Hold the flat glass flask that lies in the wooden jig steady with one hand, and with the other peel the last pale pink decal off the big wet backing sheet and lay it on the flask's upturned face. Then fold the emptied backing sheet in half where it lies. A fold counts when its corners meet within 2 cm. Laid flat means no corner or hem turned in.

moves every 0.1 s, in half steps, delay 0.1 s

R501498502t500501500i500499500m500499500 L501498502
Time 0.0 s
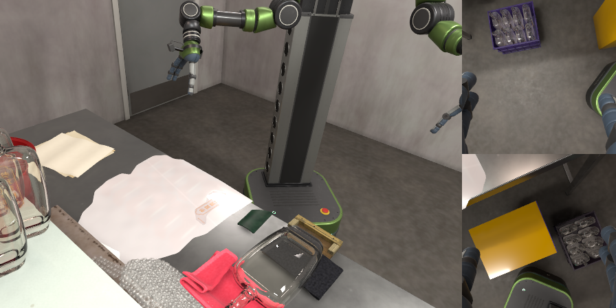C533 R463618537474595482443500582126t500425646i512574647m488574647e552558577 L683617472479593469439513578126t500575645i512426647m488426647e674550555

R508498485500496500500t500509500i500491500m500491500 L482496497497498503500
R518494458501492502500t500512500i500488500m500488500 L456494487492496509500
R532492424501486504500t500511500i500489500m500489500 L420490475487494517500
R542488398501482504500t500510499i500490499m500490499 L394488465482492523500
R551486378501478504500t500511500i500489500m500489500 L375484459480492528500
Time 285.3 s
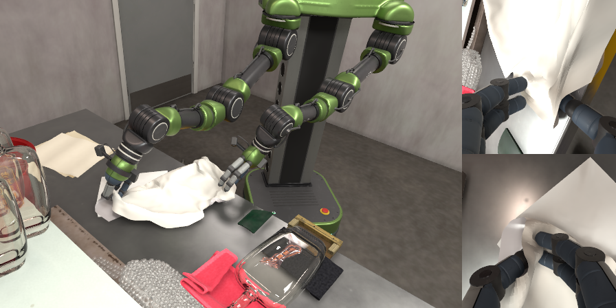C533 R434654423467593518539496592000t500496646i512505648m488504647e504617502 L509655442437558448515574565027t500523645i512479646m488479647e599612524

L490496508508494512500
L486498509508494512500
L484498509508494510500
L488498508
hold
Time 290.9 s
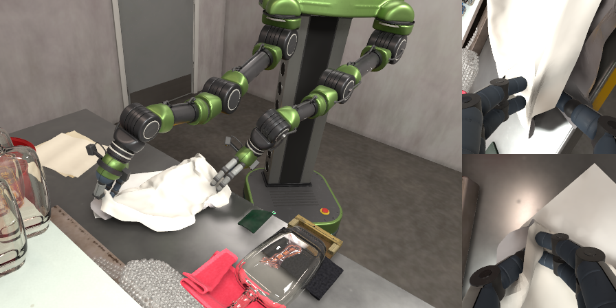C533 R429653421468593515539498592000t500496646i512505648m488504647e501610501 L503656444434555448504571570026t500522645i512479646m488479647e597603523

R487506513496500493500
R487506513495500491500 Lt500517503
R487506513495500491500
R487506513497500490500
hold
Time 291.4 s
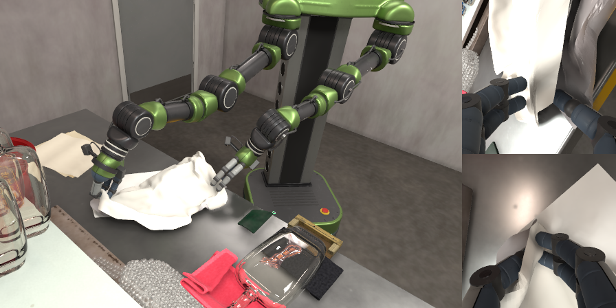C533 R426655423473595513539499592000t500496646i512505648m488504647e498609503 L503656443434555448504571570026t500522645i512479646m488479647e597603523

hold
hold
R499498503498500501500
hold
hold
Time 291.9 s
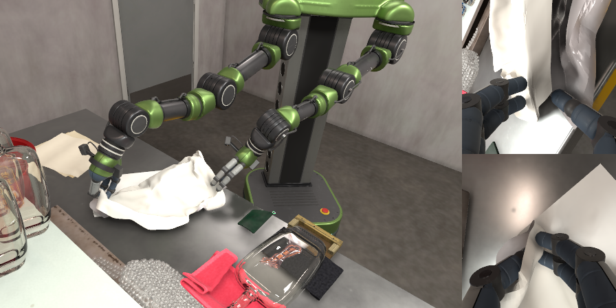C533 R425655424475596512539498592000t500496646i512505648m488504647e497608503 L503656443434555448504571570026t500522645i512479646m488479647e597603523

hold
hold
hold
hold
hold
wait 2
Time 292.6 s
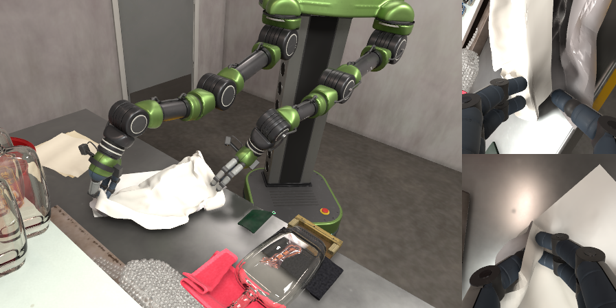C533 R425655424475596512539498592000t500496646i512505648m488504647e497608504 L503656443434555448504571570026t500522645i512479646m488479647e597603523

hold
hold
hold
hold
R501504504496500495500 L505514509
R501508504493500492500
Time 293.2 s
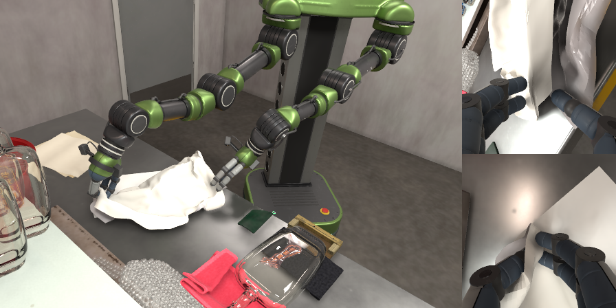C533 R425655424475596512539499592000t500496646i512505648m488504647e497608504 L503656443434555448504571570026t500522645i512479646m488479647e597603523

R501512504489502487500 L505512509
R501512504487502485500
R502512506487502485500 L506512511
R502512506485502486500
R502514506487500485500
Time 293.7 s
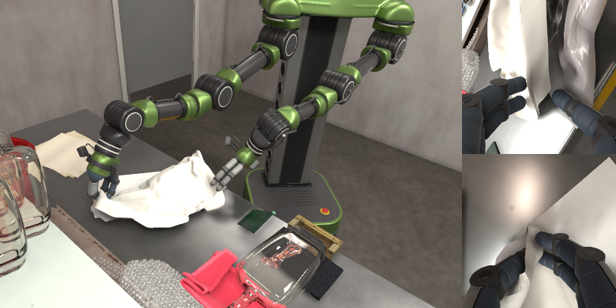C533 R425657424484599505540502592000t500496646i512505648m488504647e495610506 L503656443435555448504571570027t500523646i512479646m488479647e597604523

R502514506487500485500 Lt500515502
Lt500514502
hold
hold
R503506501499500498500 Lt500513502
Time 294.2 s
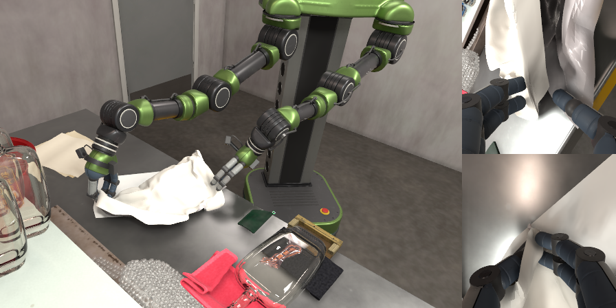C533 R425659425491600498540505591000t500496646i512505648m488504647e493612508 L503656444434555448504571570028t500524646i512479646m488479647e598606524

hold
hold
Lt500512502
R503506501498500501500t500514492i500487493m500490495
R499504498t500502497i500498497m500500498
R498504494496500501500t500488500i500511499m500512500 Lt500511502
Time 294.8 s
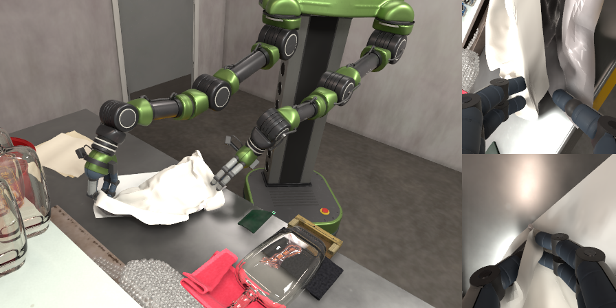C533 R425659424492600498540505591000t500496646i512505648m488504647e492611508 L503656444434555448504571570027t500523646i512479646m488479647e598606524

R498502492494500502500t500483500i500515499m500515500
R498500494492500502500t500483501i500516500m500516501
R499500496492500502500t500491500i500513500m500514501 Lt500511501
R499500496492500502500i500509500m500512501
R499500496492500502500i500505500m500509501
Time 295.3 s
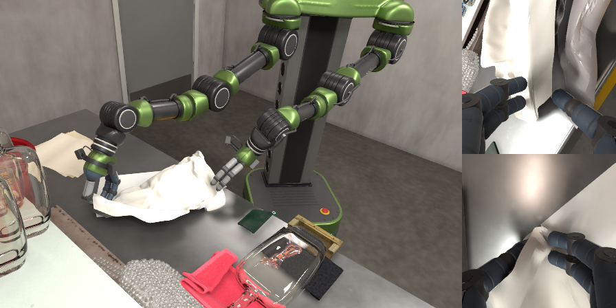C533 R424659423491599494541509591023t500479645i512520646m488518645e493612508 L503656444434555448504571571027t500523646i512479646m488479647e598606524

R499500496t500501500i500502500m500505501 Lt500511502
R499500498494500502500t500505498i500495499m500497500
Rt500511496i500490498m500492499
Rt500514495i500487497m500488498
Ri500491498
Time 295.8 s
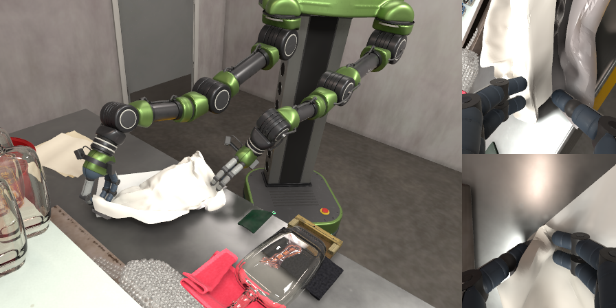C533 R424659422490599490540514590020t500483644i512520645m488520645e493614509 L503656444434555448504571570027t500523645i512479646m488479647e598606524

Rt500504499m500494499
Rt500498502i500499501m500497500
Rt500496503i500501502m500499501
Rt500495503i500503502m500500501 Lt500510502
Rt500498502i500501501m500499501
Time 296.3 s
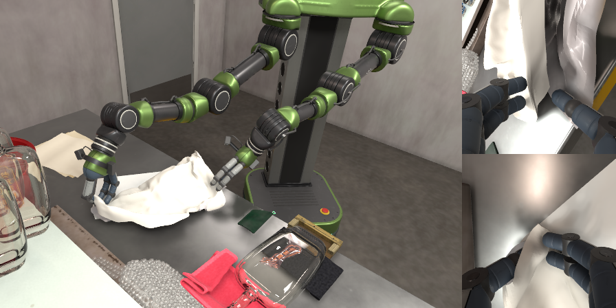C533 R424659422490599489540514590006t500491642i512513645m488515645e493615509 L503656444434555448504571570027t500523645i512479646m488479647e598606524

Rm500498500
R501500502t500501500 Lt500510503
Ri500499500m500497500
Rt500501500
Rm500498500 Lt500510502
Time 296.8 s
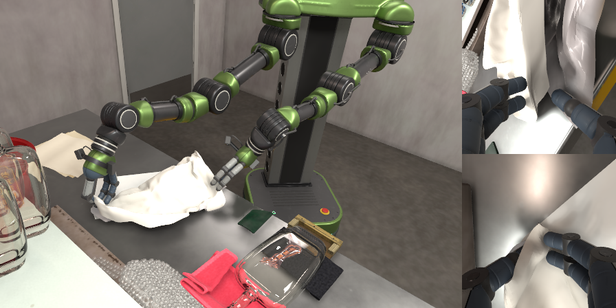C533 R424659422489599489540514590008t500489644i512513646m488514646e493615509 L503656444434555448504571571026t500522646i512479646m488479647e598606524

hold
Rt500501500i500499500m500497499
R501500502 Lm500501500
R503496503t500497501i500502501m500501500
R505492503t500489501i500508501m500507501
R505486503t500484501i500513501m500511501
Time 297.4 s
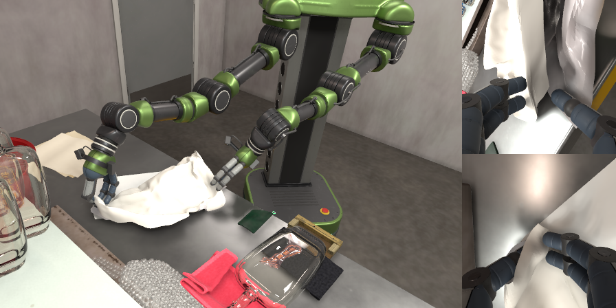C533 R424659422490599489540514590007t500490644i512513646m488514646e493615509 L503656444434555448504571571026t500522646i512479646m488479647e598606524

R504480501t500486501m500511501 Lt500510501
R504476499m500507500
R501474497t500497500
R501472496
R500470494
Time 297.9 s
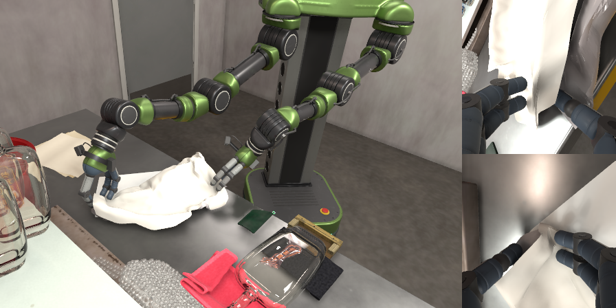C533 R424656421489599489540514590035t500473646i512525647m488526647e493614509 L503656444434555449504571571026t500522645i512479646m488479647e598606524

R499468492
R499466490
R496460489
R498458488 L506510506
R499454492499496503500
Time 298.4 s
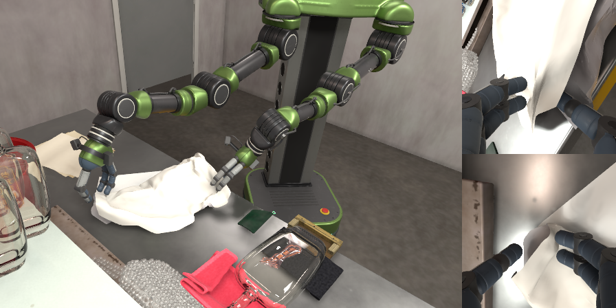C533 R424649419489599489540514590036t500473645i512526647m488526647e492608507 L503656444434555448504571571026t500522645i512479646m488479647e598606524

R503454497499492504500 Lt500511502
R506452504498488507500
R509452510497484509500
R509464510497486509500 Lt500510503
hold
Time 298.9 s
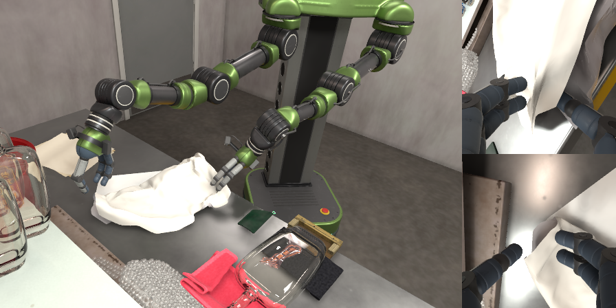C533 R424640418487598488535516592036t500473645i512526647m488526647e492605507 L503656444434555448504571571026t500522645i512479646m488479647e598606524

R504490505
hold
hold
hold
R506502494497500499500t500505500i500495500m500495500
R511506484494500496500
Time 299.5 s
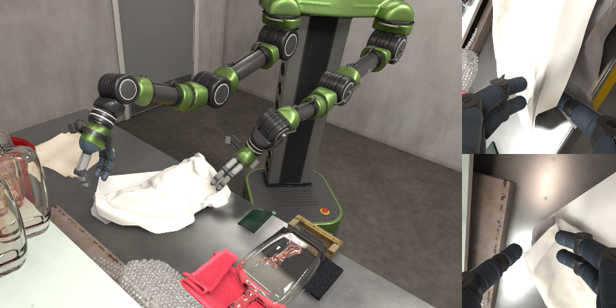C533 R424638419485598487531518593035t500473645i512526647m488526647e492608507 L503656444434555449504571571026t500522646i512479646m488479647e598606524

R517508475490500495500t500505500i500495500m500495500 Lt500510502
R519508473490500495500t500505500i500495500m500495500
R519510473488500495500t500505500i500495500m500495500
R517510475490502495500t500505500i500495500m500495500
R517510475488502495500t500505500i500495500m500495500 Lt500511501
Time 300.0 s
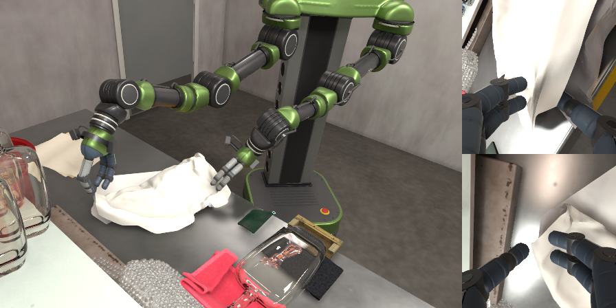C533 R427640414488597481531522592020t500481645i512518647m488518647e493608506 L503656444434555449504571571026t500522646i512479646m488479647e598605524

R517510475490502495500t500505500i500495500m500495500
R516514478491500497500t500505500i500495500m500495500
R515518480493500498500t500501500i500499500m500499500
R511524488t500504499i500496499m500496499
R508526493497500499500t500502500i500498500m500497500 Lt500510502
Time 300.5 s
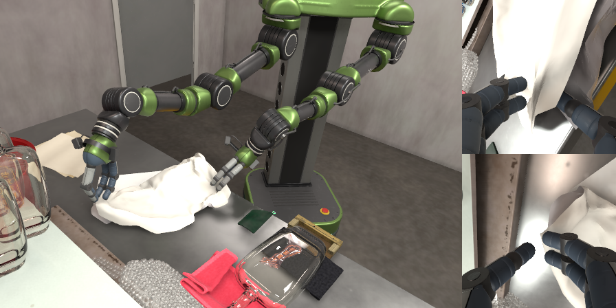C533 R430643409490596475533527591008t500487645i512512647m488513647e494609506 L503656444434555448504571571026t500522645i512479646m488479647e598605524

R506528498t500504499i500496499m500496499
R504528499t500508497i500493498m500493498
R504528499t500499500i500500501m500499500
R504528499i500502501m500501501
R502526499i500503501 Lt500510503
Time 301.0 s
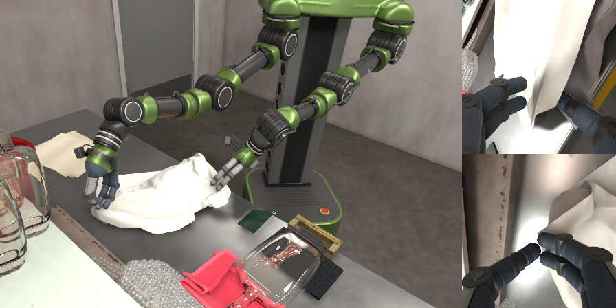C533 R431649407491596474533527590000t500492644i512508646m488507646e495610506 L503656444434555448504571571026t500522645i512479646m488479647e598606524

R503526501t500498501
R501522502
R501520502
R501520502
R501518502
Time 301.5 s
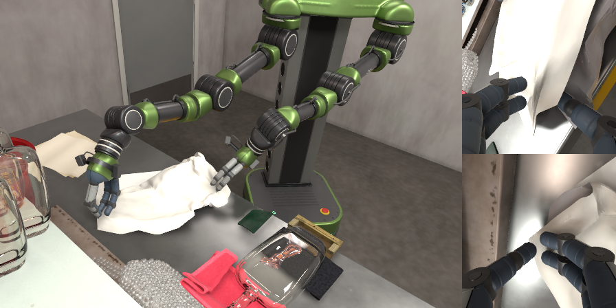C533 R431654407491596474533527590004t500489645i512510647m488509647e495610506 L503656444434555449504571571026t500522646i512479646m488479647e598606524

R501518502
R501518504 Lt500510502
R501518504m500501500
R501518504
R501514502
